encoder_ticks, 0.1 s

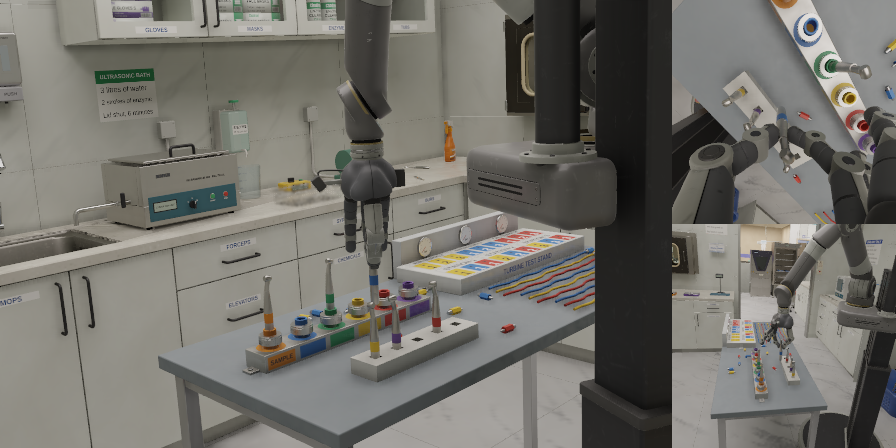R joints -66 40 -40 125 40 38 -8, 430 218 1011, 0 0 -100, 97 -24 0, 6, tips 0 -17 175, 30 98 175, 0 12 177, -30 95 176. Torso joints 940. Base. Camera -856 693 1338, 94 -30 -19, -31 -95 -6
1300,2499,1592,3470,2502,2478,1958,6,0,-17,175,30,98,175,0,12,177,-30,95,176,940,0,0,2048

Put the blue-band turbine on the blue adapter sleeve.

1269,2549,1572,3371,2465,2556,2011,0,0,-4,170,30,96,176,0,-5,169,-30,95,176,941,0,0,2048
